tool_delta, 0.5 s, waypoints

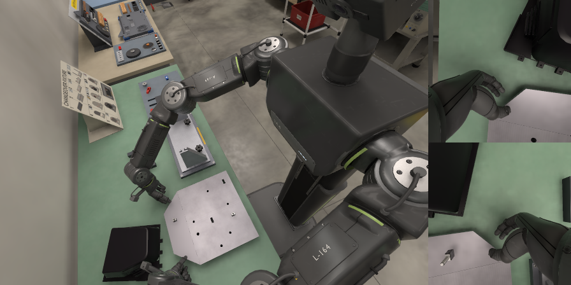R -280 787 270, 67 67 -32, -60 74 29, 28, tips 13 19 104, 20 60 105, 5 59 105, -8 34 55, -18 33 50. L -188 787 46, 25 67 70, 22 -74 63, 28, tips 13 -19 104, 20 -59 105, 5 -60 105, -9 -34 56, -18 -33 50. Base. Camera 1701, -9 82 57, 99 11 0

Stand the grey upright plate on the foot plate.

R499482529500500500490t500505500i500493500m500496500r500500501l501500500 L498518528500500500489t500494500i500506500m500506500r500500500l500500500
